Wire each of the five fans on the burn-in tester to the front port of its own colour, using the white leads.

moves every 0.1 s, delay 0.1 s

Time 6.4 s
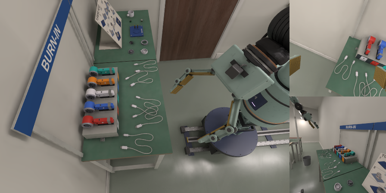C558 R530616307441578478463499593176e650461357

hold
B505500500
B517500500
B532500500
B543500500
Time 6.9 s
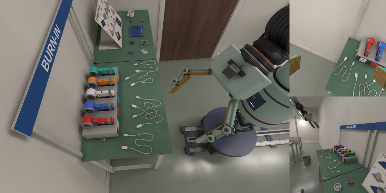C558 R526615307441577478463499593176e648460356

B546500500
B540500500
B528500499
hold
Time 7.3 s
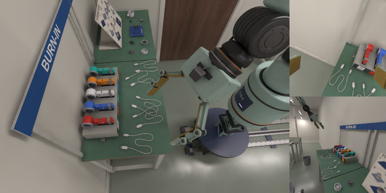C558 R507616305441578478463499593176e629461355

hold
hold
hold
hold
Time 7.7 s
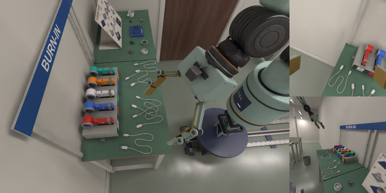C558 R506616305441578478463499593176e627461355

hold
R498504500502498502460
R496508500505496503460
R493514499511490505460
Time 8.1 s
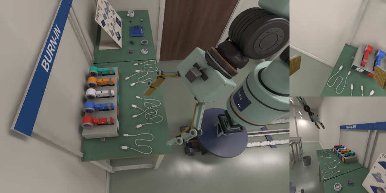C558 R506617305440577478462496592170e626461355

R491519499516484506460
R489523499520480506460
R488525499522478506460
R489524499522477505460
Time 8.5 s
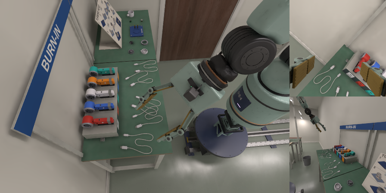C558 R501625305439577483441471576113e618464350

R488524499522477505460
R489524498523477504460
R489524498523477504460
R489524498523476504467
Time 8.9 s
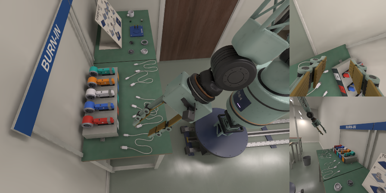C558 R496636304439579488424447538055e607470344

R489524499523476503500
R489524498523476503500
R488524499523476502500
R488524499523476502500
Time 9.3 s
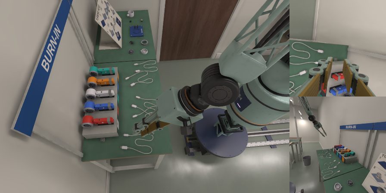C558 R492646304440579493421439489030e597476337

R489524499524476502500
R489523498524476502500
R489524498524476502500
R489524499525476501500
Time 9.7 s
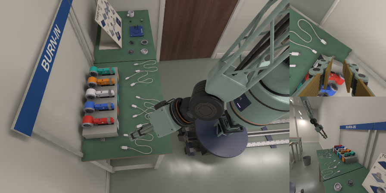C558 R486656303440580499435450442030e587483331

R489524498525476500500
R489524499525477500500
R488525499525477500500
R489527498522480499500
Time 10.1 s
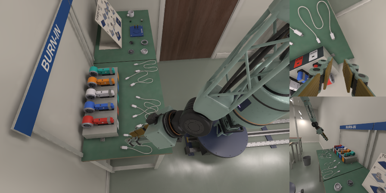C558 R481667303439579507462478410030e578492323

R490530499517485499500
R491534499510491500500
R492536499504496500500
R494529499501499500500
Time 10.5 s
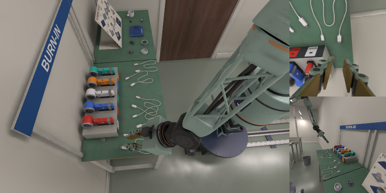C558 R477681302439578512480500402030e569504315

R496518500
R499508500
hold
hold
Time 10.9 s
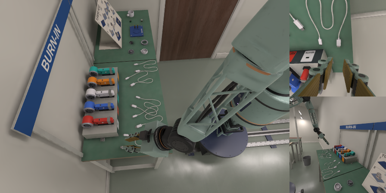C558 R476688302438578512480500402030e563511312

hold
hold
R499506501500499499500
R497512501500498498500
R494520502499497497500
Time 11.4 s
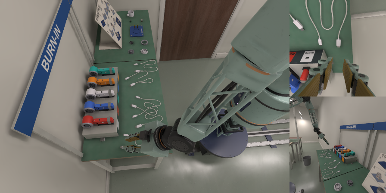C558 R476688302439578512481500402030e563512312

R493525503499497496500
R492528503499496496500
R492529502499496496500
R493528503499496496500
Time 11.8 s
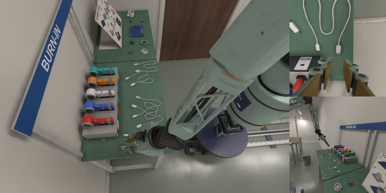C558 R473699303443581509485501401030e556518314

R493527503499496496500
R495523503499497496500
R497519502
R499512500499499499500
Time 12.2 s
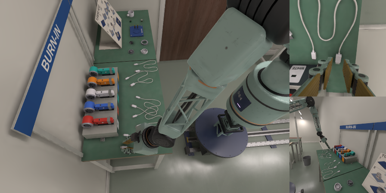C558 R470711305447585506490501401030e548527316

R500508499
R500503500
hold
hold
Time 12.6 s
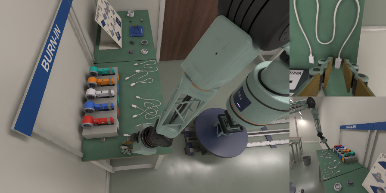C558 R470714305448585505491500400029e546530316

R500501500500500500490
R500501500500500500490
R500501500500500500490
R500501500500500500481
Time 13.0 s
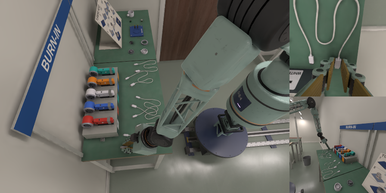C558 R470714305448585505491500400019e546530316

hold
hold
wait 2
R500495501
R500488503
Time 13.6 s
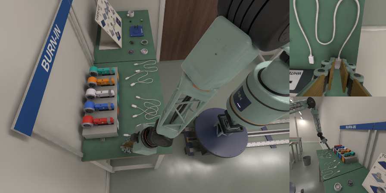C558 R470714305448585505491500400015e546530316

R500482513500499500500
R500480524500498500500
R499483538500497500500
R499487546500496500500
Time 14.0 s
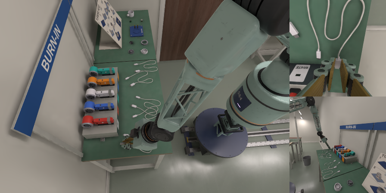C558 R470708310447585504492500400015e548524321

R498493551500496500500
R498496551500496500500
R499499551500496500500
R499501551500496500500
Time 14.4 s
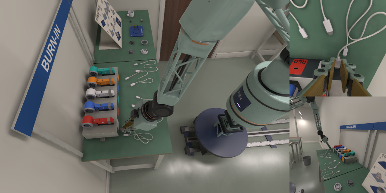C558 R469704331447585500499500400015e545518339

R499500551501496500500
R498500549501496500500
R495500540
R492500529500498500500
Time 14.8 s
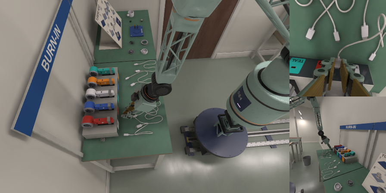C558 R469704352447585497506500400015e542518358

R492500514
R493500505
R495500499
hold
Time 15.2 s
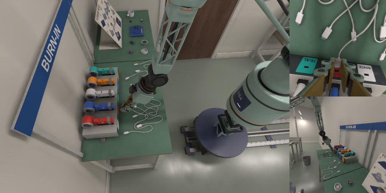C558 R466704360447585495508499400015e541518366

hold
hold
hold
hold
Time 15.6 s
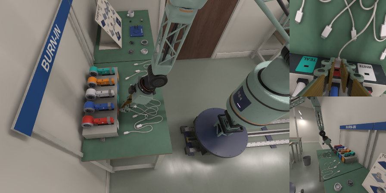C558 R465704360447585496507500400015e541518366

R499500500500500499500
R497499499
R495499499
R493500499
R490500499
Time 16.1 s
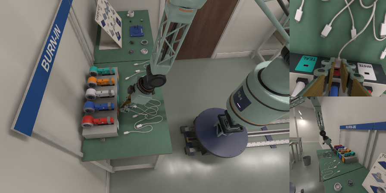C558 R464704360448585496507500400015e541518365

R489499499
R489499499
R488499499
hold
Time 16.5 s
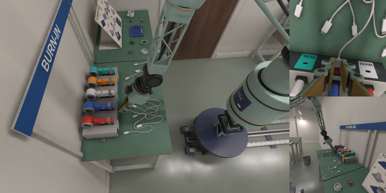C558 R462704360450586496507500400015e541518365

hold
hold
R497500500
R500500500
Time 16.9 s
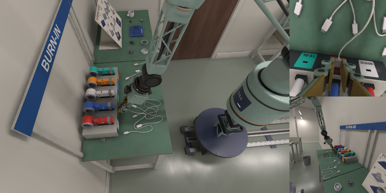C558 R461703360449586496507500400015e541519365

R501500500
R501500500500500500515
hold
hold
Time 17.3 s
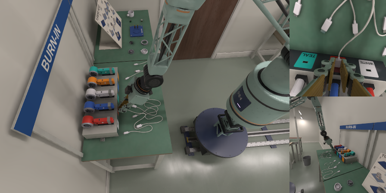C558 R461704360448585496507500400015e540519365

hold
hold
hold
R504495500
R510489498500499500500
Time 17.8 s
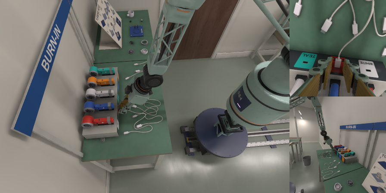C558 R461704360448585496507500400030e541519365

R520486492500496500500
R529488484500493500500
R538495476500490500500
R543502470500488500500
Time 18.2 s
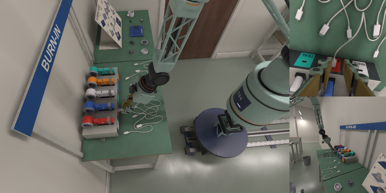C558 R469699356448585493513500401030e545513364

R544509468500486500500
R541514469499486500500
R530515476498489499500
R519513484498492499500
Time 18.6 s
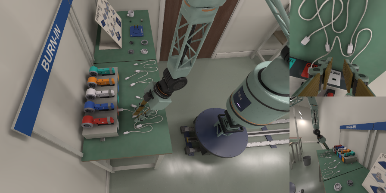C558 R487701343449584485531502405030e546513358

R510508492
hold
hold
hold
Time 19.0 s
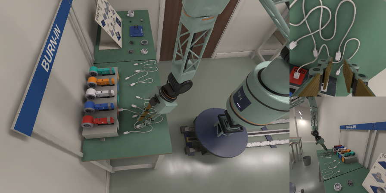C558 R492705339450584481537500407030e544516357

R498505499500499499492
R496511499
R494517498500500499500
R494518498500500499500
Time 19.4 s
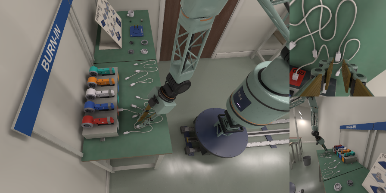C558 R492707339451585480538500407022e543517357

R496514498
R498508499
R500503500
hold
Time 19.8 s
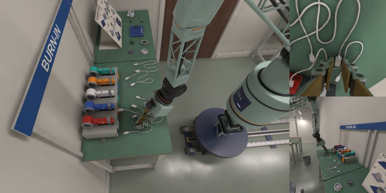C558 R490713338452585480538499407022e539523356

hold
R501500500
hold
hold
R500500500500500500478
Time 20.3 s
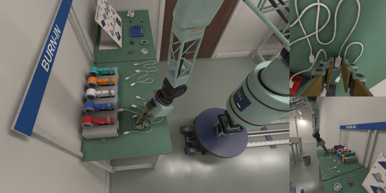C558 R490713338452585480538500407022e538523356

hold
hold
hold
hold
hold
